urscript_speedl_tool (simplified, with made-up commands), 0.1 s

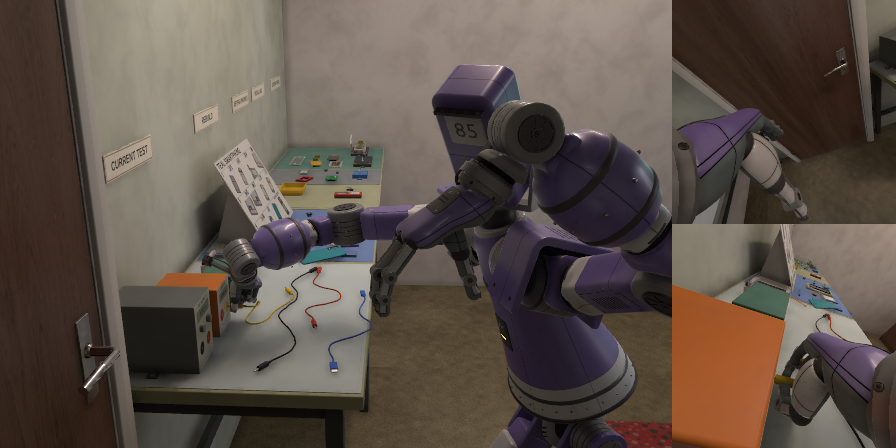R -267 700 1536, -26 96 6, 25 1 97, 1, tips 17 35 105, 19 57 108, 6 44 65, -10 43 58. L 103 313 721, 0 100 0, 98 0 18, 96, tips 15 12 123, 21 -106 124, 4 -106 125, -13 -107 122. Base. Camera 1667, -1 29 96, 100 2 0

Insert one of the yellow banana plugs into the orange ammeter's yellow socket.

right: speedl(in_tool([0.010, -0.003, 0.000, 0.00, 0.00, 0.00]), a=5)
right: rq_move(255)
right: set_thumb([0.002, 0.024, -0.014])
right: set_index([0.001, -0.022, -0.014])
right: set_middle([0.000, 0.010, -0.017])
right: set_ring([0.000, 0.000, 0.000])
left: speedl(in_tool([0.000, 0.000, 0.000, 0.00, 0.00, 0.00]), a=5)
left: rq_move(0)
left: set_thumb([0.000, 0.000, 0.000])
left: set_index([0.000, 0.000, 0.000])
left: set_middle([0.000, 0.000, 0.000])
left: set_ring([0.000, 0.000, 0.000])
set_base([0.000, 0.000, 0.00])
